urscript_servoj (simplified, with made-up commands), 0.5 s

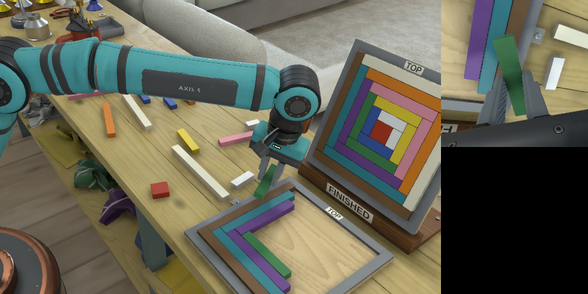R joints 33 28 69 4 93 -69, 770 -435 80, -11 16 -98, -58 79 19, 20. Base. Camera 329 -1047 719, 37 71 -60, 88 -47 -1
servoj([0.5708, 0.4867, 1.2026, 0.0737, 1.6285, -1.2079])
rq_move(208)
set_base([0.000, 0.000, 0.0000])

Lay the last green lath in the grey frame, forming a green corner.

servoj([0.6863, 0.5326, 1.1615, 0.1615, 1.6487, -0.9170])
rq_move(255)
